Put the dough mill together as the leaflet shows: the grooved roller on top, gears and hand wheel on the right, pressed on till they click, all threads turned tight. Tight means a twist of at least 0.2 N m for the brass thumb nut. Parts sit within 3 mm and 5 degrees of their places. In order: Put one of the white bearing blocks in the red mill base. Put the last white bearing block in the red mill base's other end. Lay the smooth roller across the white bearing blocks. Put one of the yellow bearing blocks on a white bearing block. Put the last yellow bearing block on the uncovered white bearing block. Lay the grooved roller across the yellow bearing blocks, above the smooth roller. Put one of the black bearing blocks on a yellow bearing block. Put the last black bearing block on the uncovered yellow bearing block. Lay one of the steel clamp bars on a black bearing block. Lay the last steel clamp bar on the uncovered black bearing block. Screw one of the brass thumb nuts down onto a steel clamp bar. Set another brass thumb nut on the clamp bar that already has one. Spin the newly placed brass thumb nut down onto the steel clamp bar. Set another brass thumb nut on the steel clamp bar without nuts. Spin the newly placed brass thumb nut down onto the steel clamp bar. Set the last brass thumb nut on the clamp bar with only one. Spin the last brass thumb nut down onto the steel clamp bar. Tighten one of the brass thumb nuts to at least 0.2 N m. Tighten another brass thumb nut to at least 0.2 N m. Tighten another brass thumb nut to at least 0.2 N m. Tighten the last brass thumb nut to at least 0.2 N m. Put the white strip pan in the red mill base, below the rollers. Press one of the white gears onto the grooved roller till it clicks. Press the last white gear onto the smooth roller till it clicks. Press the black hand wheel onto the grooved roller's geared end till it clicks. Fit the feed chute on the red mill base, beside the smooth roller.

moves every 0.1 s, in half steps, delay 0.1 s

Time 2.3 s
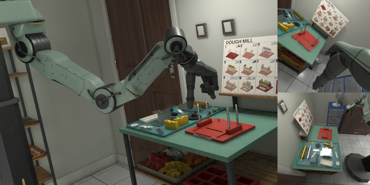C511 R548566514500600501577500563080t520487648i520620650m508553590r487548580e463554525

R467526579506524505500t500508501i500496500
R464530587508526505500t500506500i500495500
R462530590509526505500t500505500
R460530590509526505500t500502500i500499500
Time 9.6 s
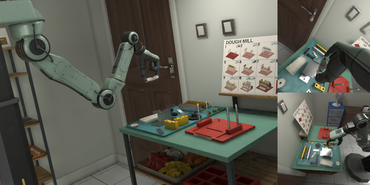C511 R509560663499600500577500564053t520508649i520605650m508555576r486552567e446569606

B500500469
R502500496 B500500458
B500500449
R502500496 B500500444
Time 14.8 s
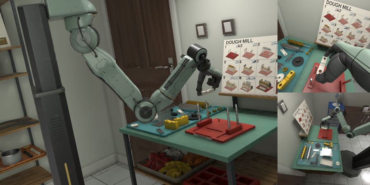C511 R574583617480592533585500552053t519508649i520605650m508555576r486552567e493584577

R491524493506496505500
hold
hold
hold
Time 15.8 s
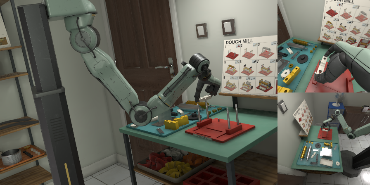C511 R569589618475589538584500555053t519508649i520605650m508555576r486552567e488587576

R490514515
R495518506
R500518500
R500516500
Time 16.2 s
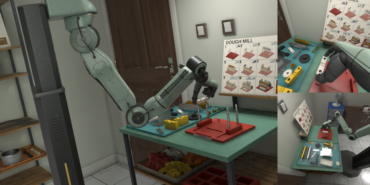C511 R568593620475589538583499556053t519508649i520605650m508555576r486552567e485588577

R500516500
R500518500
R500516500
R500510500
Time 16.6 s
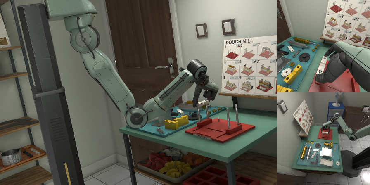C511 R568596620475589538583499556053t519508649i520605650m508555576r486552567e484589577

hold
hold
hold
R500522500
R500548500
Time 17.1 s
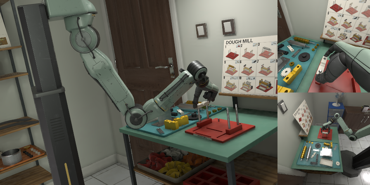C511 R568597620476589538583499556053t519508649i520605650m508555576r486552567e483589577

R498566500
R498570500
R500564500
R500550500t501516500i501484500
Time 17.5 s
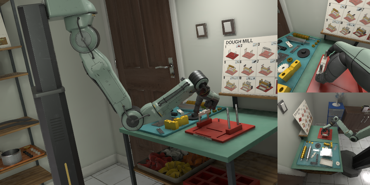C511 R568612620475589538583500556053t519508649i519605650m508555576r486552567e478591577

R500528500t500506500i500495500
R500508500t500500499i500501500
Rt499500500
R500502500t499499500i500501500
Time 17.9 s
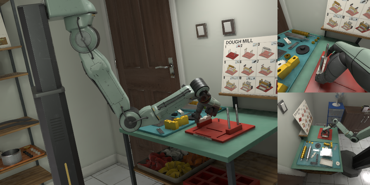C511 R568617620475589538583499556055t520507648i519607650m508555576r486552567e476592577

hold
Rt500498500i500503500
Rt500492500i500507500m500499504r500498504
Ri500507500m500498508r500497507
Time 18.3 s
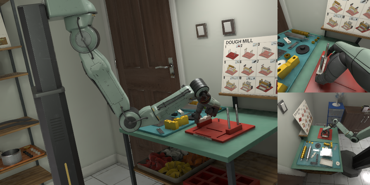C511 R568617620476589538583499556060t519503649i519611650m508554577r487552568e476592577

Rt500495500i500503500m500498509r500497508
Rm500499508r500499507
Rm500500505r500499505
Rm500500503r500500504
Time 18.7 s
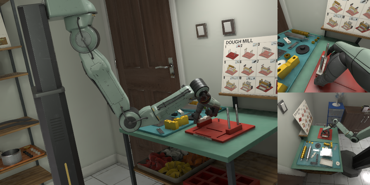C511 R568617620476589538583499556066t519498648i519614650m508552587r487549577e476592577

Rm500500502
hold
R500496500
R500476500
R500450500
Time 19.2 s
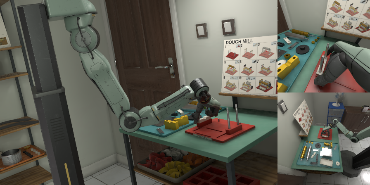C511 R568616620475589538583499556066t519498648i519614650m508552589r487549580e477592577

R500424500
R500404500t500502500i500498500
R500394500t500504501i500497501
R497402508500504502500t500511501i500491501m500500498r500500498
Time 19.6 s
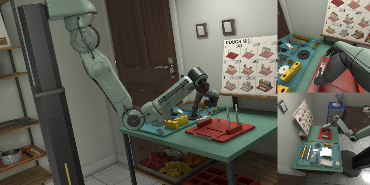C511 R568601620476590538583499555065t519499648i519614650m508552589r487549580e481590577

R488444539500528502500t500502500i500499500m500501500r500499500
R478490570500550502500t500506500i500494500m500500499r500500499
R471514581500556502500t500495499i500504499m500500501r500500501
R473520578500554500500m500500501
